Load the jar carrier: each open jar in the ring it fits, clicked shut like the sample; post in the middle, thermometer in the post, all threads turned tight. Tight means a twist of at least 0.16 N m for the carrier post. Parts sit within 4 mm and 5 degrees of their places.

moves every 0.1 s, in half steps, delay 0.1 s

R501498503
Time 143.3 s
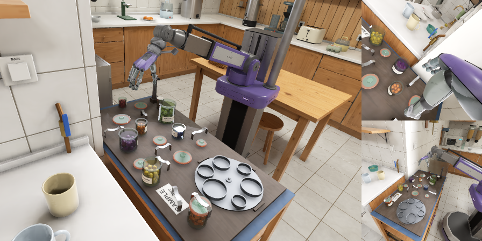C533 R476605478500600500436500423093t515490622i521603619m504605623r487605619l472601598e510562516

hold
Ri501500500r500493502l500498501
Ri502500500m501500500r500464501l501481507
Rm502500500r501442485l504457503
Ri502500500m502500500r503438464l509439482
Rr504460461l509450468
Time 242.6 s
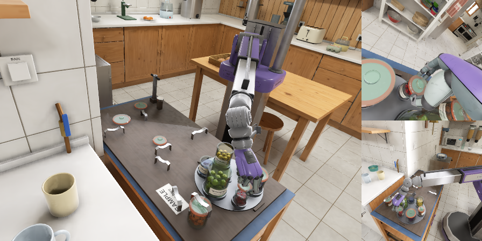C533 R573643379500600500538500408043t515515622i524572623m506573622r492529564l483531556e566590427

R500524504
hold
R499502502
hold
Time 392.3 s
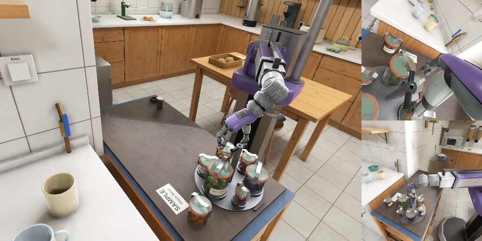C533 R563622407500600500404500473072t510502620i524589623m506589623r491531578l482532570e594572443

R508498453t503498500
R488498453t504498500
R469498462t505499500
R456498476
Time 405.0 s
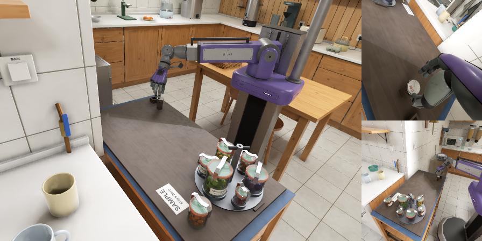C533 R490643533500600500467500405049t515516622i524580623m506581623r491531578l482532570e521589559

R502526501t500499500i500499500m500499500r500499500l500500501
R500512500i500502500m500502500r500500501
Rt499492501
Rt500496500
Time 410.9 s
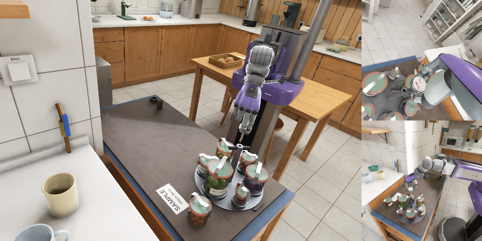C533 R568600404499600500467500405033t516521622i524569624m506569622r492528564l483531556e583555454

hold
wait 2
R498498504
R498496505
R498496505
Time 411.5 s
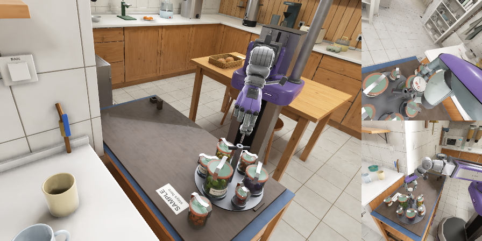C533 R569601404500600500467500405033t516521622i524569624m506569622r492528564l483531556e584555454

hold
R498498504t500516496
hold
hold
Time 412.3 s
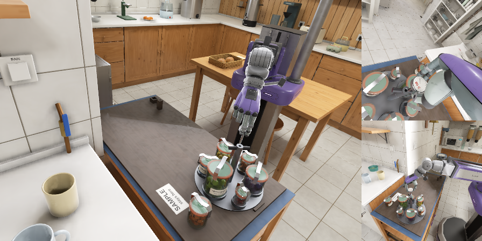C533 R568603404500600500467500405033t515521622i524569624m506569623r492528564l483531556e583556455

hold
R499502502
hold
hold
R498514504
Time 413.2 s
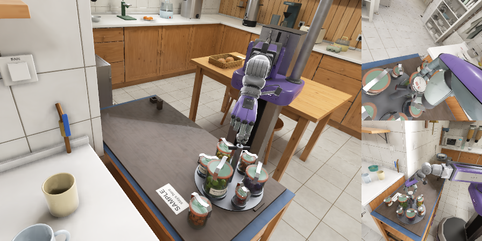C533 R568611404500600500467500405033t515521622i524569624m506569623r492528564l483531556e583564455

R499528502
R498514504
hold
hold
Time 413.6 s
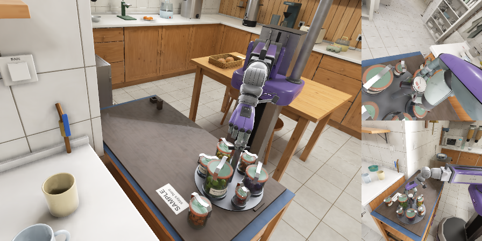C533 R568618404500600500467500405033t515521622i524569624m506569623r492528564l483531556e583569455

hold
R499498502t501508498i499495499m500497499
Rt500501500i500501500m500501500r500499500
Rt500499500r500500501
Rm500501500r500501500
Rt500499500i500501500m500501500r500500499
R499494502t500499500m500501500r500500499
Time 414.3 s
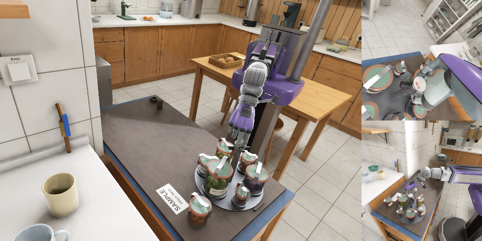C533 R568618404500600500467500405036t515519622i524570624m506570623r492528565l483531557e583569455

R499478502t500495500i500505500m500505500r499500500l500500501
R495460506t500493500i500509499m500508500r499501505l499500505
R479444521t500491500i500512499m500511500l500499507
R459436538t500490500i500512499m500512500l499501507
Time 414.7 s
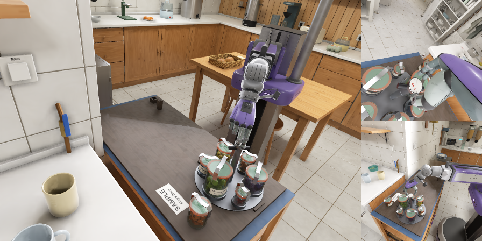C533 R567612405500600500467500405048t515514622i524577623m506577623r492529568l483531559e583566455

R442438555t500490500i500511500m500512500r500502507l500501504
R432446564t500489500i500511499m500512500r500502506l500501503
R432454564t500489500i500510499m500511500r500502506l500501502
R437458557t500494500l500501506
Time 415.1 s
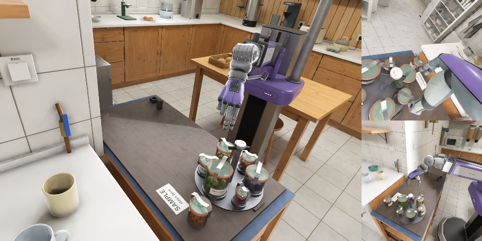C533 R555600416500600499467499405075t515501622i524591622m506591623r492531575l482531565e575556464

R451468546
R466478533t500501500l500501505
R484490517
R495496506
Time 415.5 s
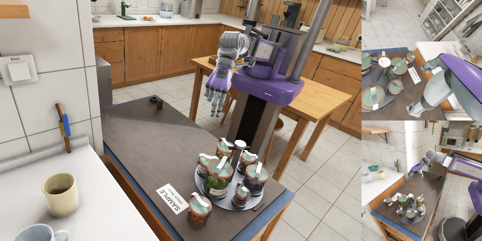C533 R546595424500600500467500405084t515498622i524596621m506597623r492532578l482532570e566550471

hold
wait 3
R502498501
hold
hold
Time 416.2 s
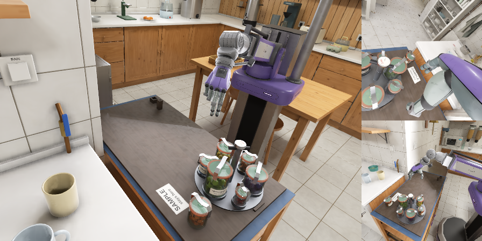C533 R546594424500600500467500405083t515498622i524596621m506597623r492532578l482532570e566550472

R499500502
hold
hold
hold
hold
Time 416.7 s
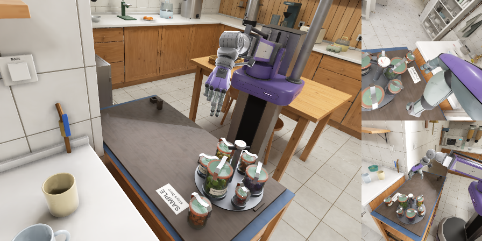C533 R546595424500600500467500405083t515498622i524596621m506597623r492532578l482532570e566550472

hold
hold
hold
hold
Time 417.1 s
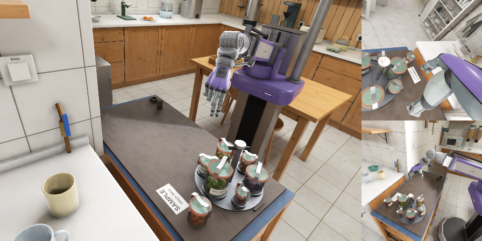C533 R546595424500600500467500405083t515498622i524596621m506597623r492532578l482532570e566550472

done
